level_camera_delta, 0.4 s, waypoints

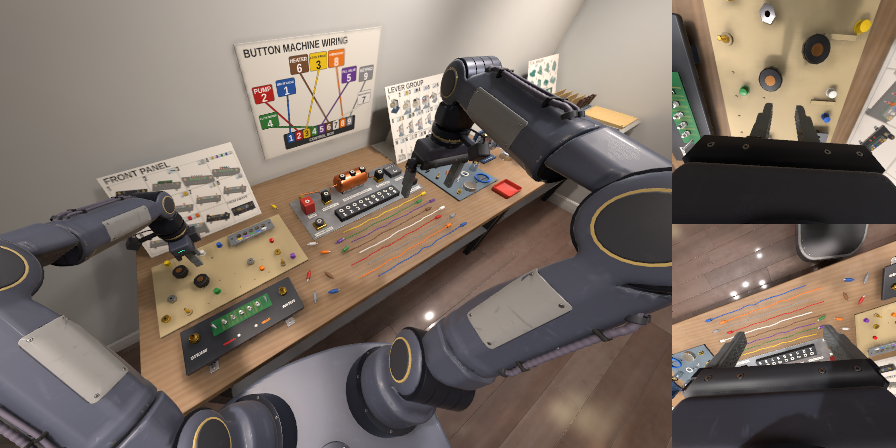R 222 349 423, 0 100 0, -95 0 -31, 110. L -432 594 377, 1 100 0, -53 1 85, 32. Base. Camera 705, 0 75 66, 100 0 0

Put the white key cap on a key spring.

R500500500 L450521573501500501500 B500500500
